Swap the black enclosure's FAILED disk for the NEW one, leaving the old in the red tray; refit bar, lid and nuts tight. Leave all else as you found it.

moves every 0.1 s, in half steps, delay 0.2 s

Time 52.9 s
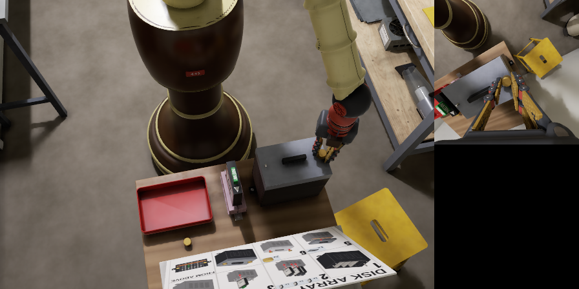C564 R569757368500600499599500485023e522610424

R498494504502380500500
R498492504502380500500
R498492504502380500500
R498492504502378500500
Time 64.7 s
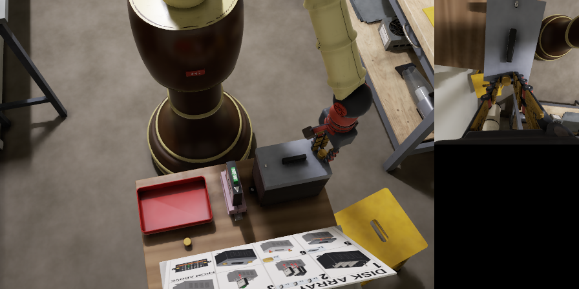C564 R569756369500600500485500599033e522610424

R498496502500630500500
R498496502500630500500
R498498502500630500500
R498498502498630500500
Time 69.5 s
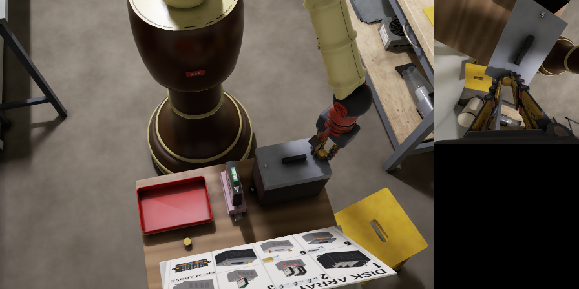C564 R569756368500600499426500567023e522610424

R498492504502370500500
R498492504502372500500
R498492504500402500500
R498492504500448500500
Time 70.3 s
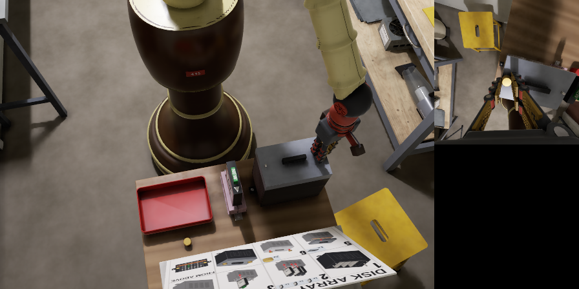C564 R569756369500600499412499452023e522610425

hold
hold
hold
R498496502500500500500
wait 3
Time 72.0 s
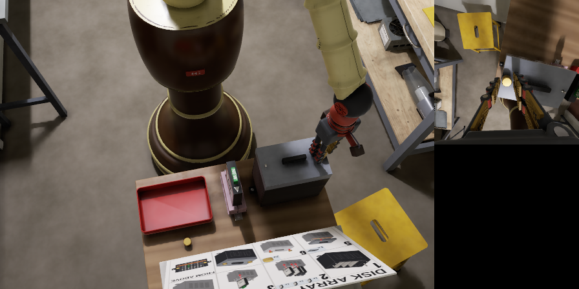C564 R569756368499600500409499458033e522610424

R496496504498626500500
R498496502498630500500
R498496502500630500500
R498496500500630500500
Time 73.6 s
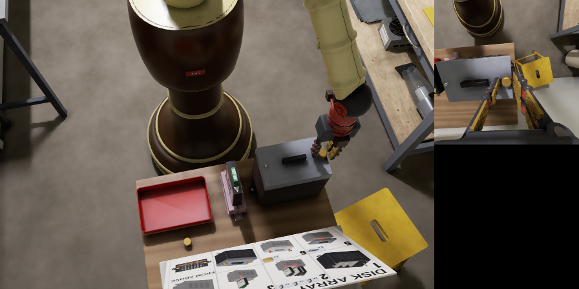C564 R569756369500600500600500505033e522610424

R498496504500630500500
R498496502498630500500
R498498502498630502500
R498496502500630500500
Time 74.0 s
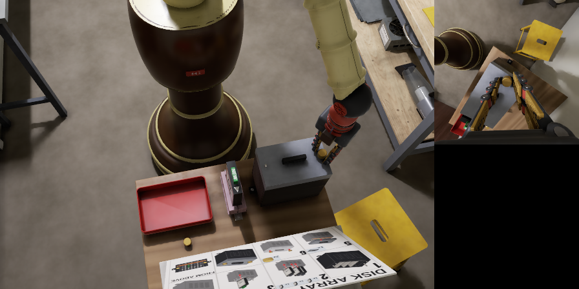C564 R569756369500600500558500418033e522610424

R498496502498630500500
R498496502498630500500
R498498504498620500484
R498496502500580500500
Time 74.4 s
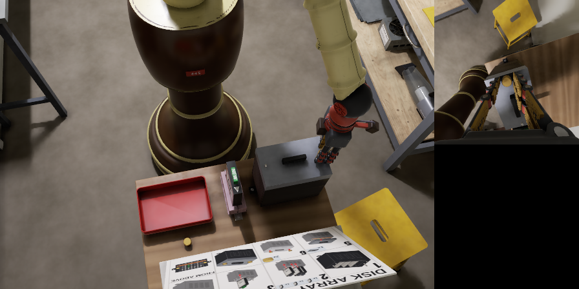C564 R569756369500600500483500402033e522611424

R498496502500534500500
hold
hold
hold
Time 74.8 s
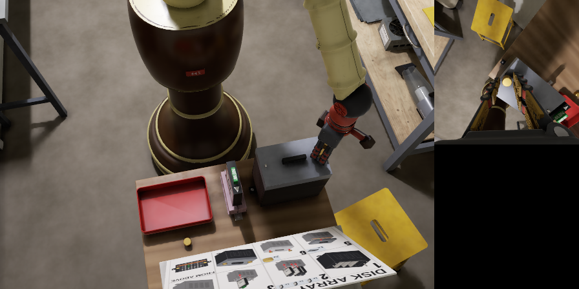C564 R569756369500600500440500420033e522611424

hold
hold
hold
hold
hold
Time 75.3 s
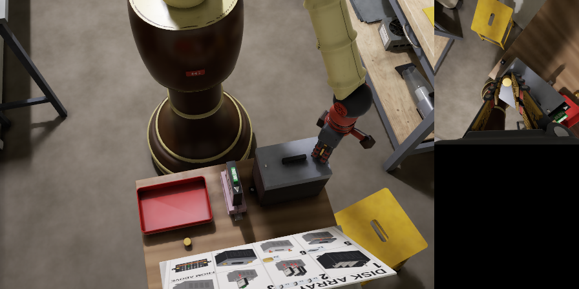C564 R569756369500600500440500420024e522611424

R498496504500500500493
R498496504500492500504
R498496504500450500500
R498496504500404500500
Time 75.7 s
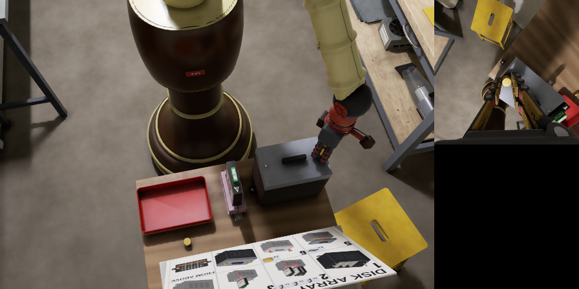C564 R569756368500600500440500420023e522611424

R498496504502376500500
R498496504502370500500
R498496504502368498500
R498494504502368498500
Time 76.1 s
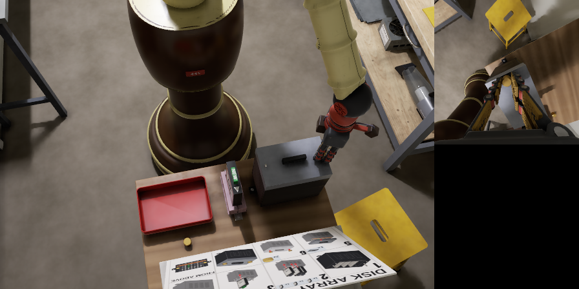C564 R569756369499600500500500400023e522611424

R498494504502368498500
R500494504502368500500
R500494504502368500500
R500494504502368500500
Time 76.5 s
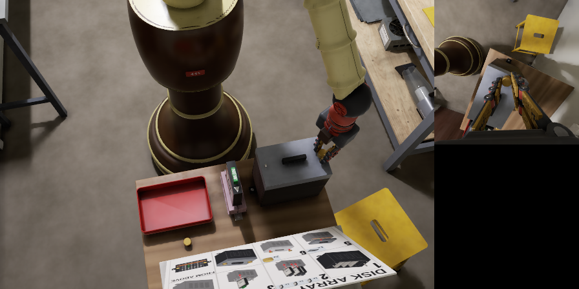C564 R569756368500600499571500430023e522610425

R500494504502368500500
R500494504502368500500
R500494504502368500500
R500494504502368500500
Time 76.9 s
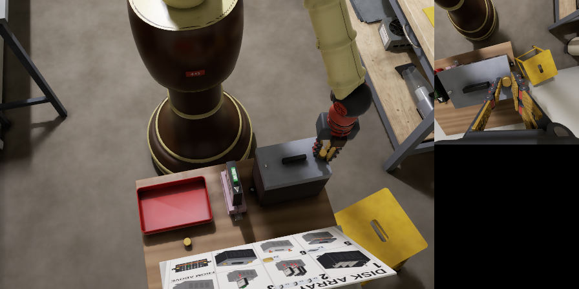C564 R569756368500600499597500523023e522610425

R498494504502368500500
R498494504502368500500
R498492504502368500500
R498492504502370500500
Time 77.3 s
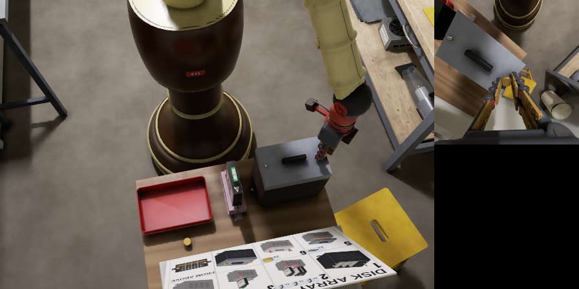C564 R569756368500600499542501591023e522610425

R498492504502370500500
R498492504502368500500
R498492504504368500500
R498492504504368500500
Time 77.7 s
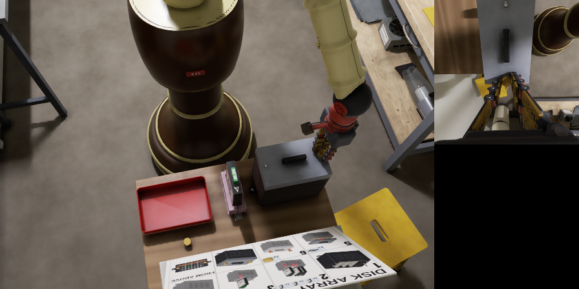C564 R569756368500600499456501590023e522610425

R498492504502368500500
R498492504502368500500
R498492504502368500500
R498492504502376500500
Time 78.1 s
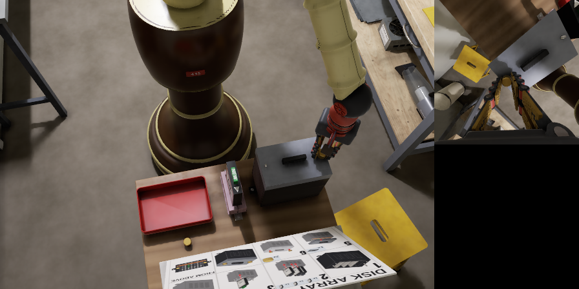C564 R569756368500600500405500531023e522610425

R498492504500418500500
hold
hold
hold
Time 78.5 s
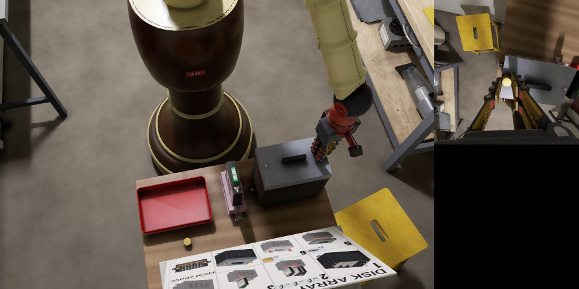C564 R569756368500600500411499455023e522610425

R498496502
hold
hold
hold
hold
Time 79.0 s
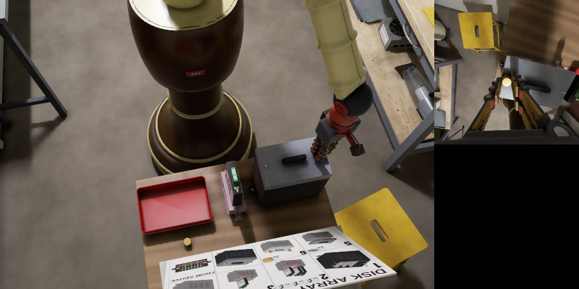C564 R569756368500600499412499453023e522610424

hold
hold
hold
R498496502500500500510
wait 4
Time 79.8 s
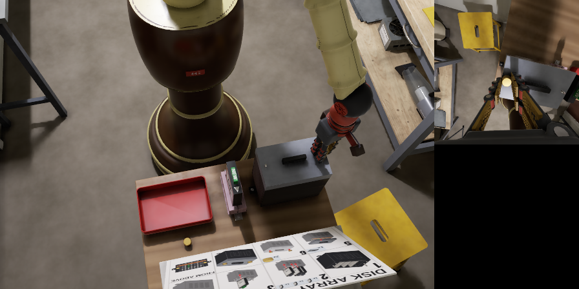C564 R569756368500600500412499453027e522610424

hold
R498496502500510500500
R498494502500552500500
R498494504500598500500
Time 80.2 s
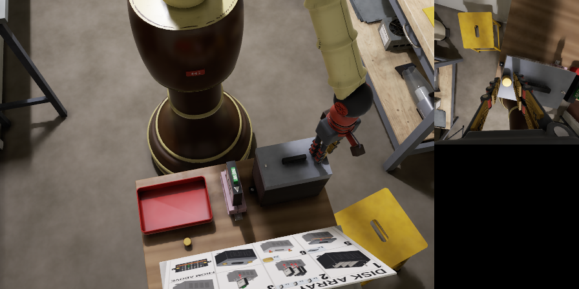C564 R569756368499600500411499455033e522610424

R496494504498624500500
R496496504498630500500
R498496502498630500500
R498496502500630500500
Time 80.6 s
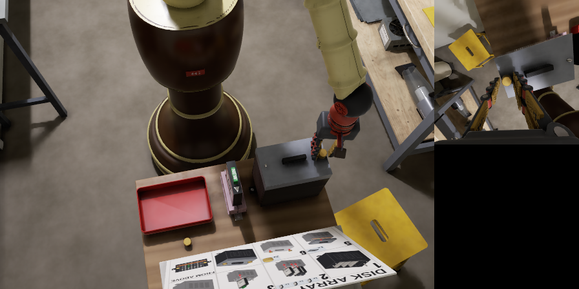C564 R569756369500600500402500518033e522610424

R498496502500630500500
R498498502498630500500
R498498502498628502500
R498496502500628500500
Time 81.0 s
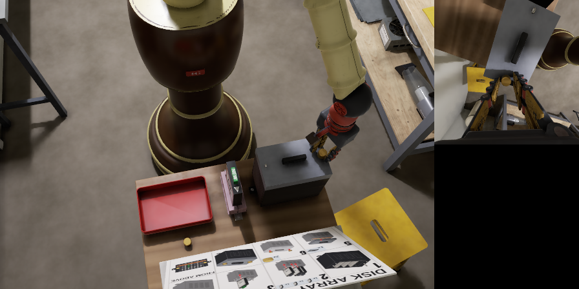C564 R569756369500600500453500588033e522610424

R498496500500628500500
R498498502498630500500
R498498502498630502500
R498496504500618500484
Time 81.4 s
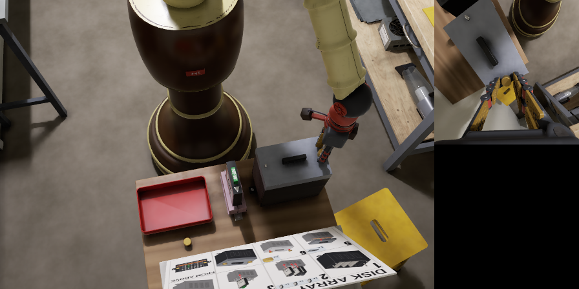C564 R569756368500600500549500587033e522610424

R498496502500574500500
R496496502500530500500
R498496502
hold
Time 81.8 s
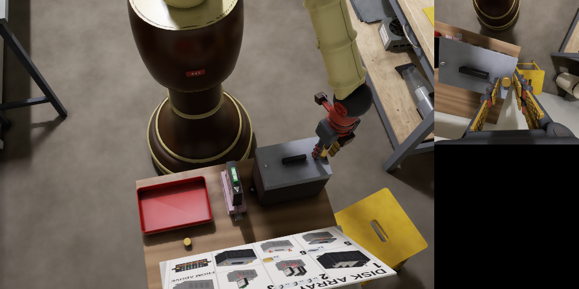C564 R569756369500600500587500549033e522610424

hold
hold
hold
R500496504500500500493
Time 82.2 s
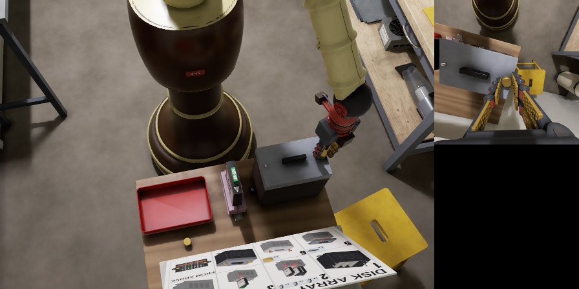C564 R569756368499600500588500548024e522610424

R500496504500500500504
R500496502500488498500
R500496502500446498500
R500496502500400498500
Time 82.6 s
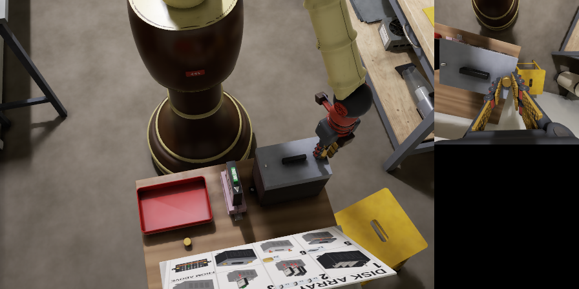C564 R569756368500600500587500550023e522610424

R500496504500374498500
R500494504502370498500
R500494504502370500500
R500494504502370500500
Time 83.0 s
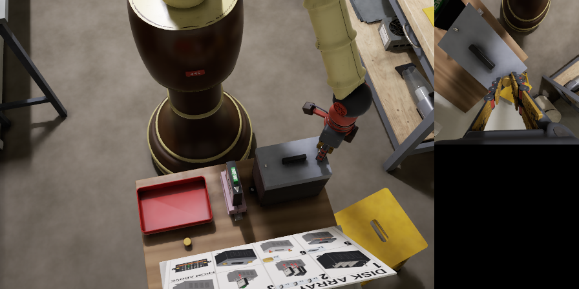C564 R569756368500600499528501596023e522610425

R500494504502368498500
R500494504502368498500
R500494504502370498500
R500492504502370500500
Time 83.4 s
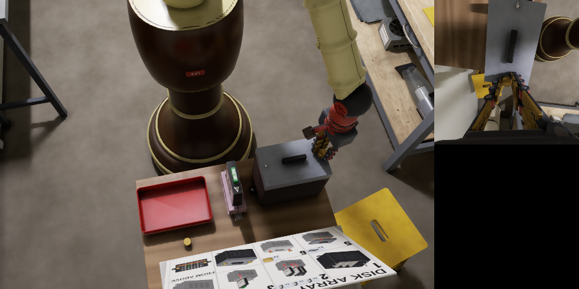C564 R569756368500600499443500582023e522610425

R498492504502370500500
R498494504502368500500
R498496504502370498500
R498496504502380498500
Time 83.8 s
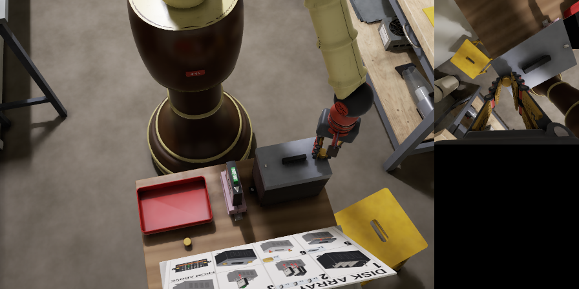C564 R569755368499600500402499518023e522610425

R498496504500424498500
R498496504500470500500
hold
hold
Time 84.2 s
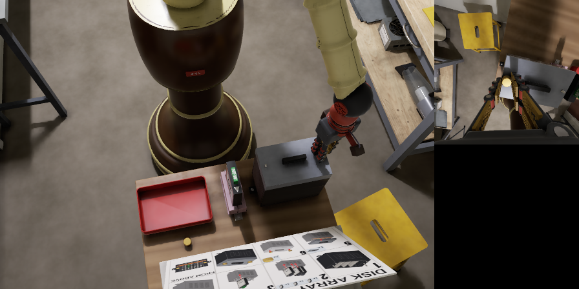C564 R569755369500600500412500453023e522610425

R496480502500502500490
R490466499500504500500
R471458487500516500500
R449462472500530500500
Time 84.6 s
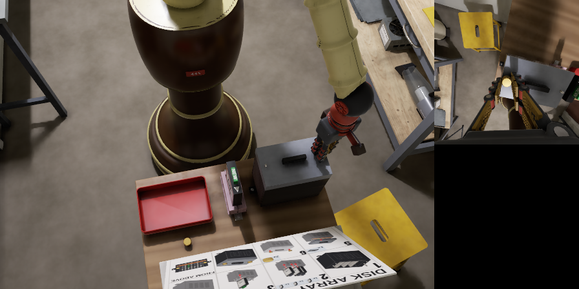C564 R569754368499600500412499453023e522610425

R424464458500546500500
R409466448500558500500
R399472445500570500500
R397480445500576500500
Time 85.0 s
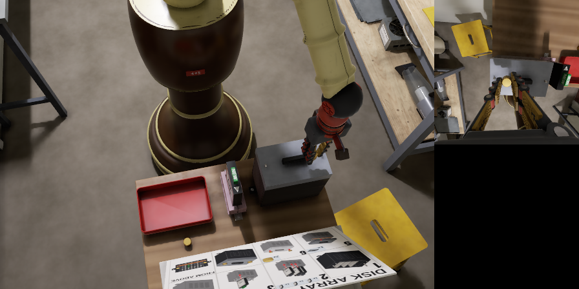C564 R558747362500600500403500475023e515605424

R397488445498580502500
R397498447498584502500
R397510449500586502500
R397520451500590502500
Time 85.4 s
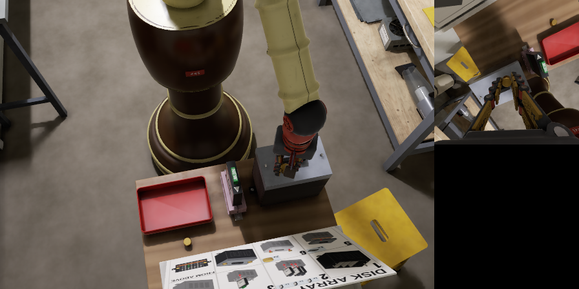C564 R535744349501600500406501534023e502603419

R399528451500590502500
R402532453498590502500
R404540458498590502500
R408544460498590502500
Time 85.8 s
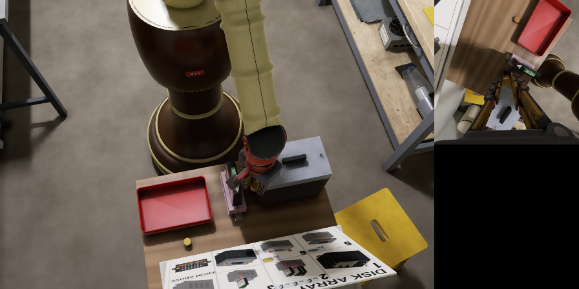C564 R517749340501600501438500578023e495606413

R409550464500590502500
R410554462498590502500
R410558462498590502500
R411562464498590502500
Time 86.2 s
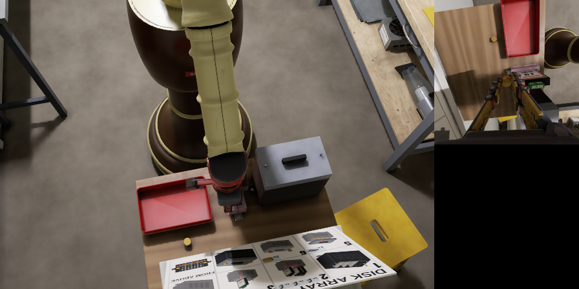C564 R497760330500600501504499600023e484615402

R411564466500588502500
R411568468498586502500
R413568467498582502500
R413570469498578502500
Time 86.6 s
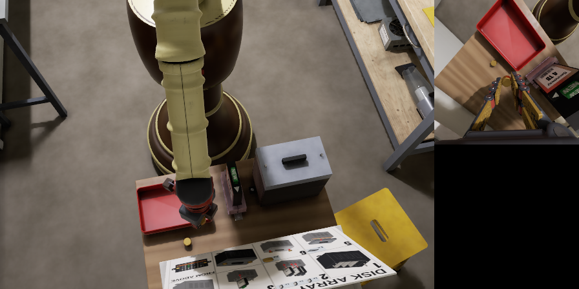C564 R481772324500600501555499584023e477624396

R415570467498574502500
R417572471498568502500
R422568474498558502500
R432564477498548502500
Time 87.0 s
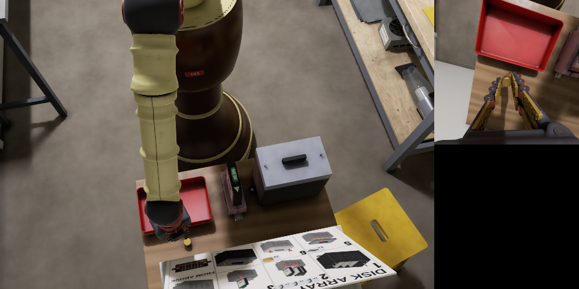C564 R462789316500600501592500539023e465642387

R454554483498532502500
R477546491498518500500
R494536499498508500500
R502528502
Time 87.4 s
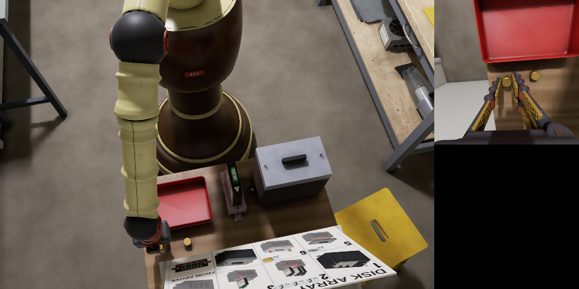C564 R451801312500600501599500515023e458655383

R504516502498500502500
hold
hold
R502496502
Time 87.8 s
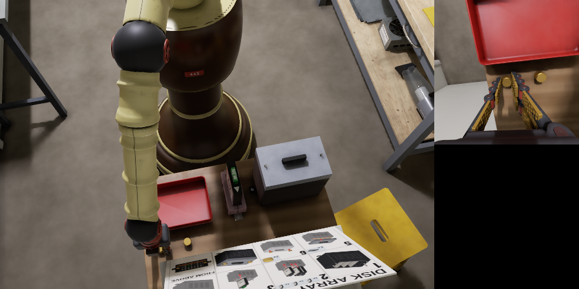C564 R451805312500600500599500513023e458658383

R502494502500500500515
hold
hold
hold
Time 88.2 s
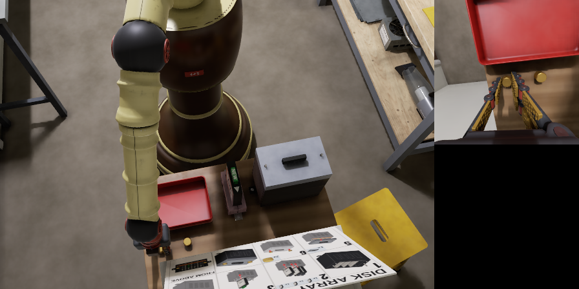C564 R451805312500600500599500513023e458658383

hold
hold
hold
hold
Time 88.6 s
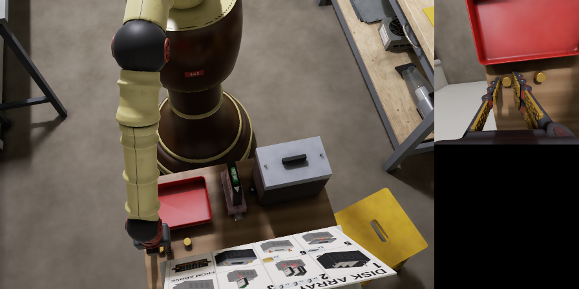C564 R451805312500600500599500513033e459657383

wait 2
R500478502
R504458504500500500496
R515444510500506498500
R532444522501514494500
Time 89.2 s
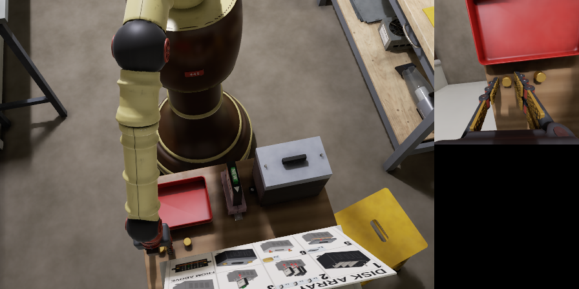C564 R451804312500600500599500513038e459657383

R551436534503524490500
R564422541505532488500
R574416544508538485500
R577418547510542483500
